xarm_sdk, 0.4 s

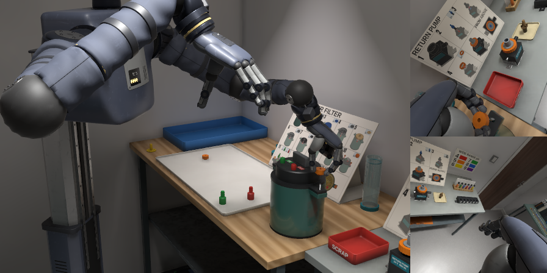R 448 -278 1361, 0 0 -100, 100 0 0, 96, tips 15 -12 123, 21 106 124, 4 106 125, -13 107 122, -28 104 102. L 584 167 1078, -17 -4 -98, -96 -23 18, 21, tips 15 -27 124, 24 -61 125, 7 -64 125, -10 -42 56, -22 -42 51. Base. Camera 667 -1116 1578, -29 91 -31, 95 31 -1
right.set_servo_cartesian([447.9, -278.3, 1361.4, -180.0, 0.0, 90.0])
right.set_gripper_position(850)
right.move_thumb(14.9, -12.0, 123.1)
right.move_index(21.1, 105.6, 124.2)
right.move_middle(3.9, 106.3, 125.3)
right.move_ring(-12.5, 106.7, 121.6)
right.move_little(-28.1, 104.4, 102.2)
left.set_servo_cartesian([584.5, 167.1, 1078.1, 169.8, -0.1, -76.5])
left.set_gripper_position(182)
left.move_thumb(14.8, -26.7, 124.1)
left.move_index(23.6, -60.6, 125.2)
left.move_middle(6.6, -64.0, 125.0)
left.move_ring(-10.1, -42.4, 56.1)
left.move_little(-21.8, -41.5, 50.9)
base.move(0.0, 0.0, 0.0)

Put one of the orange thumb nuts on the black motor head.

right.set_servo_cartesian([447.9, -278.2, 1361.5, -180.0, 0.0, 90.0])
left.set_servo_cartesian([586.0, 166.5, 1069.3, 170.5, 0.1, -76.5])
left.set_gripper_position(52)
left.move_thumb(15.2, -36.8, 121.9)
left.move_index(22.9, -56.3, 123.5)
left.move_middle(6.0, -59.1, 123.1)
left.move_ring(-10.5, -41.9, 56.6)
left.move_little(-21.2, -40.7, 51.6)
